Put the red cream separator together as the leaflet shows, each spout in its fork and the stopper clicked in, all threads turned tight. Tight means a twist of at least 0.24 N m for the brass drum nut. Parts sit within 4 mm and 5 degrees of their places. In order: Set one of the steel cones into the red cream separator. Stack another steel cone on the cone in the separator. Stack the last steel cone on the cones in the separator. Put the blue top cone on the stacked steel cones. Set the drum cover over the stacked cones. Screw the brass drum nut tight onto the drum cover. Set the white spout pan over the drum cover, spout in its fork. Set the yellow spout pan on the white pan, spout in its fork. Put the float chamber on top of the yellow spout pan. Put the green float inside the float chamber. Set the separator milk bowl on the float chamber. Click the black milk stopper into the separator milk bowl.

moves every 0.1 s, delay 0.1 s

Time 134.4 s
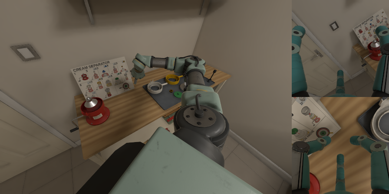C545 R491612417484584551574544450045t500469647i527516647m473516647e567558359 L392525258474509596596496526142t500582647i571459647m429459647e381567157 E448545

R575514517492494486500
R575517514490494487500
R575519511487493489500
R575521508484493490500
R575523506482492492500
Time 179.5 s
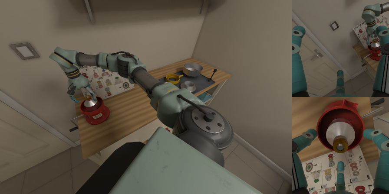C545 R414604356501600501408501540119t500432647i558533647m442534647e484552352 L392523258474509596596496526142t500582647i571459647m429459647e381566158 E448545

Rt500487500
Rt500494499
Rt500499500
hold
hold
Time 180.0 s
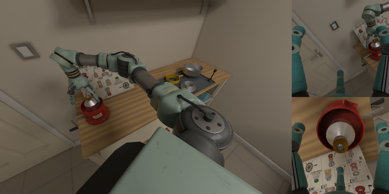C545 R414604356501600501408501540142t500418647i572541647m429541647e484552352 L392523258474509596596496526142t500582647i571459647m429459647e381566158 E448545

hold
R501498500
R501497500
R501493500
R502488500
R505482502501497501500
R509478505503493503500
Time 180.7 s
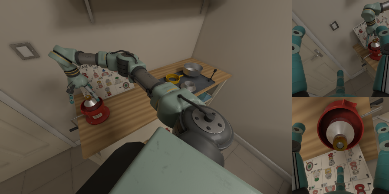C545 R414600357500600501408500538142t500418647i571541647m429541647e484549352 L392523258474509596596496526142t500582647i571459647m429459647e381566158 E448545

R516478510506485505500e521494512
R523483516509477507500
R532493524513467508500
R539502529517460508500
R544507531521455506500
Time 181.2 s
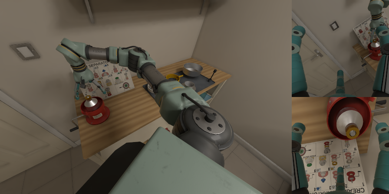C545 R424596365488598514401487501142t500418647i571541647m429541647e501549361 L392524258474509596596496526142t500582647i571459647m429459647e382566158 E448545

R546507532523454503500
R547507532525453498500
R548506531526453494500
R548506530526453489500
R548504530526454485500
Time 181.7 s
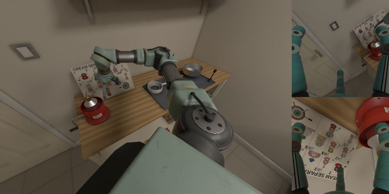C545 R443600379473590535426503433142t500418647i571541647m429541647e529550367 L392524258474509596596496526142t500582647i571459647m429459647e381566158 E448545

R545503528523458482500
R541502524520464482500
R531501518515473485500
R522500512510481489500
R512499506505489494500
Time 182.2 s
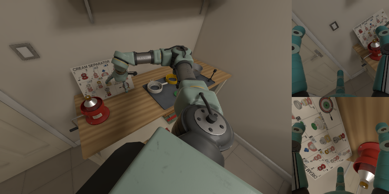C545 R459601390472585545472538412142t500418647i571541647m429541647e545549366 L392524258474509596596497526142t500582647i571459647m429459647e381566158 E448545

hold
hold
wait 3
R500499499
R499499498
hold
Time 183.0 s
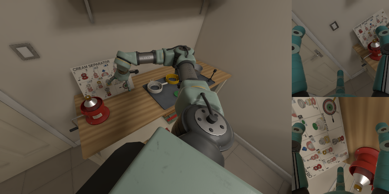C545 R460601390472585545477540411142t500418647i571541647m429541647e547549365 L392524258474509596596496526142t500582647i571459647m429459647e381566158 E448545

hold
R501498499
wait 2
B500497501
B499486504
B499472508
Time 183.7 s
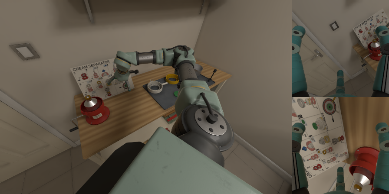C545 R460601391473585545477540411142t500418647i571541647m429541647e548549367 L392524258474509596596496526142t500582647i571459647m429459647e382566159 E448545

B498459512
B498450514
B498445515
B498445515
R498498497501500500500 B498450514
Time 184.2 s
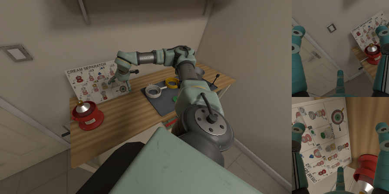C545 R460601391472585545476539411142t500418647i571541647m429541647e547549367 L392524258474509596597497526142t500582647i571459647m429459647e383566159 E448545

B498459512
B499472508
B500487504
hold
hold
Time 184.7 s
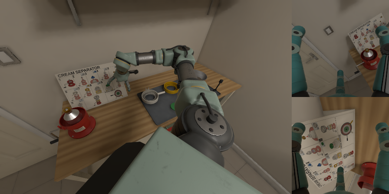C545 R459601389472585545476540411142t500418647i571541647m429541647e544548364 L391524257474509596596497526142t500582647i571459647m429459647e380566155 E448545

hold
hold
hold
hold
hold
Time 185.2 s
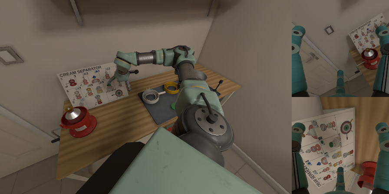C545 R460601390472585546476540411142t500418647i571541647m429541647e547549365 L392524258474509596596497526142t500582647i571459647m429459647e381566158 E448545

hold
hold
hold
hold
hold
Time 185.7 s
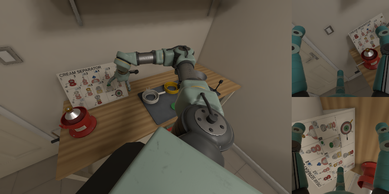C545 R460601390472585546476540411142t500418647i571541647m429541647e547549366 L392524258474509596596496526142t500582647i571459647m429459647e381566158 E448545

R506499502501496497500
R512500505503490493500
R524503510505480486500
R534505514506471480500
R544509517506462474500
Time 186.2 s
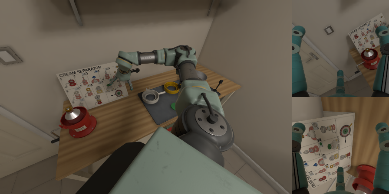C545 R467602393475586544501546411142t500418647i571541647m429541647e552548365 L392524258474509596596496526142t500582647i571459647m429459647e381566158 E448545

R551513518505456470500
R556519516502452469500
R556522512498451470500
R556526508493450473500
R554529505489450476500
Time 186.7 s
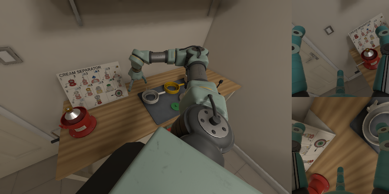C545 R488610399487593534568533435142t500418647i571541647m429541647e564549361 L392524258474509596596497526142t500582647i571459647m429459647e381566158 E448545

R553532501486451480500
R549534499485453484500
R542533497485460489500
R532530497487468492500
R521523496491479495500
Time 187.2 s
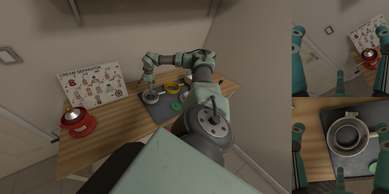C545 R509625399497600507600503492142t500418647i571541647m429541647e569551359 L392524258474509596596497526142t500582647i571459647m429459647e381566158 E448545

R512516497495488497500
hold
R502502498499498500500
hold
hold
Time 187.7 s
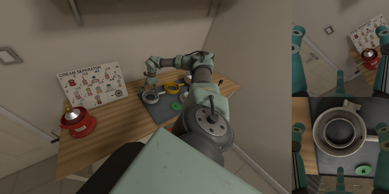C545 R513631398500600500600500507142t500418647i571541647m429541647e569552359 L392524258474509596596496526142t500582647i571459647m429459647e381566158 E448545

hold
R500503499
R500508499e494500504
R500515499e492501504
R500520499e490502505
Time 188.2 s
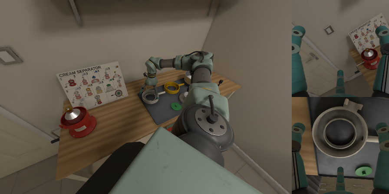C545 R513634398500600500600500507142t500418647i571541647m429541647e568553359 L392524258474509596596496526142t500582647i571459647m429459647e381566158 E448545

R500523499
R500521499
R500515499
R500509499
hold
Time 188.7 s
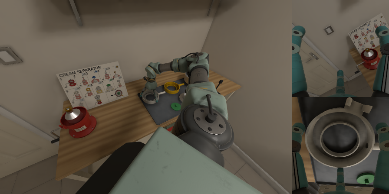C545 R513642398500600500600500507142t500418647i571541647m429541647e565554360 L392524258474509596596496526142t500582647i571459647m429459647e381566157 E448545

R500500498
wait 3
Rt500505500i495497500m504497500
hold
hold
Rt500499500i501501500m499501500
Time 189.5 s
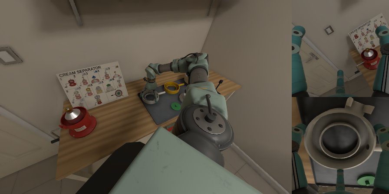C545 R513643398500600500600500507140t500422647i567539647m432539647e565554360 L392524258474509596596497526142t500582647i571459647m429459647e381566157 E448545

Rt500508503i489494504m512494504
Rt500518504i476486505m525486505
Rt500526504i466480504m534480504
R500499499i467481503
R500496499
R499491499501501500500
R493483500503504501500
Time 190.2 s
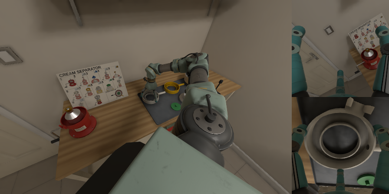C545 R513642398500600500600500507135t500424648i565537648m434538648e566554360 L392524258474509596596496526142t500582647i571459647m429459647e381566157 E448545

R485474500506508502500
R472467500510513504500
R460462499514520507500
R448461498517525510500
R439462495517529514500
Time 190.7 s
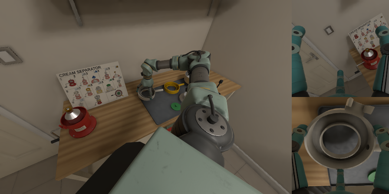C545 R497628399493598520598511481135t500424648i565538648m434538648e565551361 L392524258474509596596497526142t500582647i571459647m429459647e381566158 E448545

R435465491515530518500
R433468486512531521500
R434472481508531523500
R433476476503531524500e461497509
R434479471499530525500
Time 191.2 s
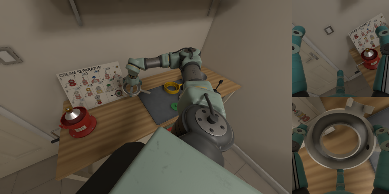C545 R470616394479590539575540447135t500424648i565538648m434538648e552550365 L392524258474509596596497526142t500582647i571459647m429459647e381566158 E448545

R436481467495529525500
R439480463491529523500
R442479460487528521500
R443475458484527517500
R445472457481527514500
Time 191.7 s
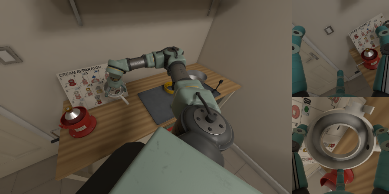C545 R443607379468586539529548417135t500424648i565538648m434538648e531550367 L392524258474509596596496526142t500582647i571459647m429459647e381566158 E448545

R446469456479527510500e441490494
R448469455478527507500
R448469453478528503500
R448472452478528499500
R448474450479529494500
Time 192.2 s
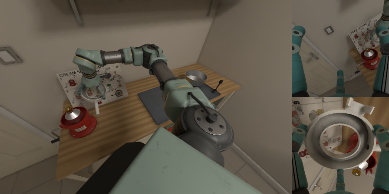C545 R419595359473594522486519403135t500424648i565538648m434538648e504545362 L392524258474509596596496526142t500582647i571459647m429459647e381566157 E448545

R449477449480530491500
R452482450482529488500
R458491454485526487500
R467503462489521489500
R478517473493515491500
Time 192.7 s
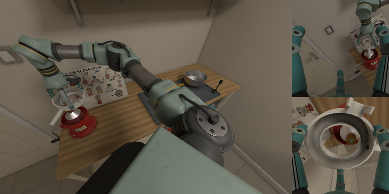C545 R400590338495600504449501414135t500424648i565538648m434538648e473539343 L392524258474509596596496526142t500582647i571459647m429459647e382566158 E448545

R488527484496509495500t500524503m532480503
R496532493498505498500
R500529498
R502522500
R502513500
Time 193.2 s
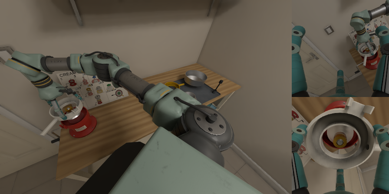C545 R396602334500600501441500419135t500424648i565537648m434538648e467547338 L392524258474509596596496526142t500582647i571459647m429459647e382566158 E448545

R502506500500500500500
hold
hold
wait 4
R503499501
hold
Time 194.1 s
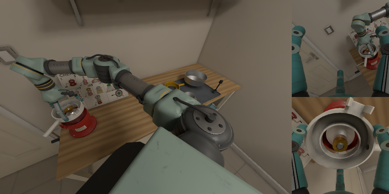C545 R396604334500600501441501419135t500424648i565537648m434538648e467548338 L392524258474509596596496526142t500582647i571459647m429459647e382566158 E448545

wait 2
R502498500
hold
R502499500
R503501499499499500500
R503505499
R503510499499498500500
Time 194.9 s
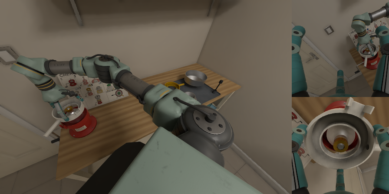C545 R396605334500600500442500419135t500424648i565537648m434538648e467549339 L392524258474509596596496526142t500582647i571459647m429459647e382566158 E448545

R503515499
R503518500
R503518500
R502515500
R502510499
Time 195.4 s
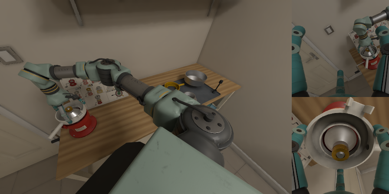C545 R397612334501600500443500418135t500424648i565537648m434538648e467554339 L392524258474509596596496526142t500582647i571459647m429459647e382566158 E448545

R502506499
hold
hold
R502499500
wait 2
Rt500518503i477486503m525485504
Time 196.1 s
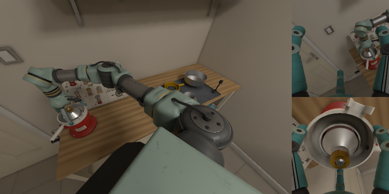C545 R397615334501600500443500418137t500423647i565538648m433538647e467555339 L392524258474509596596496526142t500582647i571459647m429459647e382566158 E448545

Rt500506501i492495502m508495502
Rt500499500i501500500m499500500
Rt500498500i502501500m499501500
R502498500t500497501i502501501m499501501
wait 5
R502497500
R502493500m502499501
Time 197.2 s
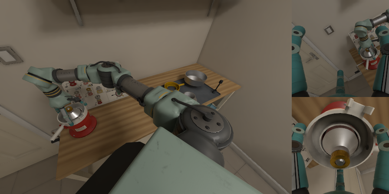C545 R397615334500600500443500418142t500420648i568540648m430539648e467555339 L392524258474509596596496526142t500582647i571459647m429459647e382566158 E448545

R502486500
R503476501m501500500
R504467503500499501500
R507463512502499504500t500499499i501500499m499501499
R512466523504499507500i502501499m498502499
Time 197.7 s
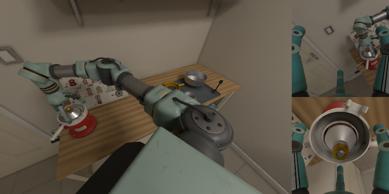C545 R397606334500600500444500417142t500420648i568540649m432539648e469548340 L392524258474509596596496526142t500582647i571459647m429459647e382566158 E448545

R521475539506499510500i503501499m498502499
R528485551509498513500i502501499
R535495561511498515500i502501499m499501499
R540502565513498515500
R544504565514498513500t500499500
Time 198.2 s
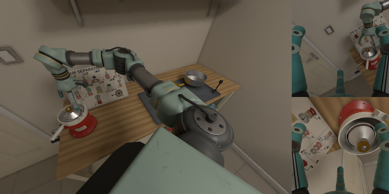C545 R407598354482598512446500416142t500419647i570541647m430541647e490548356 L392524258474509596597496526142t500582647i571459647m429459647e382566158 E448545

R547505564515498511500m499500500
R550506561515499508500
R553506559515499506500
R556507556515499504500
R559507554514500502500
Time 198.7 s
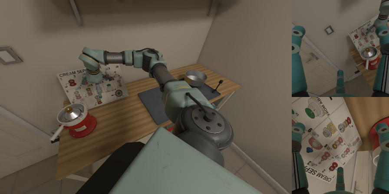C545 R427601382468589532447512416142t500418647i571541647m429541647e519553366 L392524258474509596596496526142t500582647i571459647m429459647e381566157 E448545

R561508551513500499500
R563507548512500497500
R565507545510500495500
R567507541508501494500
R569506538506501492500
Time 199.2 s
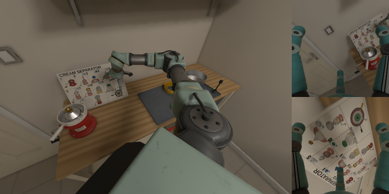C545 R454605404471583548448528419142t500418647i571541647m429541647e543555366 L392524258474509596596496526142t500582647i571459647m429459647e381566157 E448545

R571505535504501491500
R573505532501500490500
R574506530499500489500
R574508526496500489500
R575510523494500489500
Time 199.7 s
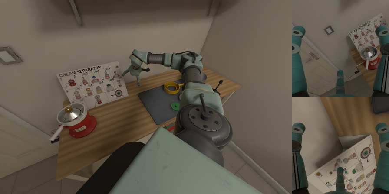C545 R486608420483585550453538420142t500418647i571541647m429541647e562555362 L392524258474509596596497526142t500582647i571459647m429459647e381566157 E448545

R576511520491500489500
R576513517489500490500
R576515513487499491500
R577516510486499492500
R577518507484498493500
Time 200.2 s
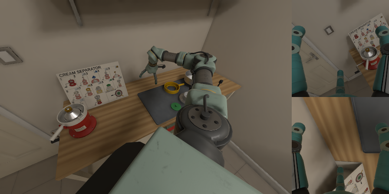C545 R519615427496593536459531415142t500418647i571541647m429541647e573554357 L392524258474509596596497526142t500582647i571459647m429459647e381566158 E448545

R577519504483498495500
R575521501482498497500
R571523499482498498500
R560523497484498499500
R548522496487498500500
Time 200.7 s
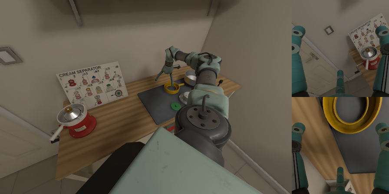C545 R552625428500599510462510408142t500418647i571541647m429541647e573556357 L392524258474509596596497526142t500582647i571459647m429459647e381566158 E448545

R533517497492499500500
R519512497495499500500
R509506498
hold
hold
